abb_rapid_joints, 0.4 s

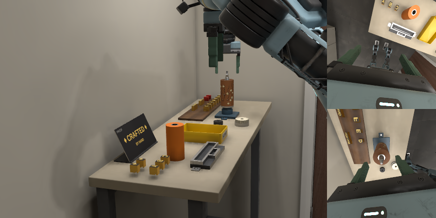R joints 3 114 31 74 110 -97 -97, 466 -592 200, 0 0 -100, -100 -7 0, 76. L joints 159 25 -88 93 -53 105 -106, 423 89 324, 0 0 -100, 0 -100 0, 110. Torso joints 360. Base. Camera 286 1145 443, 25 -94 -23, -97 -25 -4
T_ROB_R: MoveAbsJ [2.8,113.8,31.3,74.5,109.8,-96.9,-96.6], vmax, fine, tool0;
T_ROB_R: g_MoveTo 76.4;
T_ROB_L: MoveAbsJ [158.6,24.7,-88.0,93.2,-53.4,104.7,-106.0], vmax, fine, tool0;
T_ROB_L: g_MoveTo 110.0;
Set_torso [360.2];
Set_base [0.0,0.0,0.0];

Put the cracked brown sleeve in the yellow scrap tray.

T_ROB_R: MoveAbsJ [1.4,111.3,30.2,77.7,108.2,-93.4,-95.3], vmax, fine, tool0;
Set_base [0.0,-0.2,0.0];
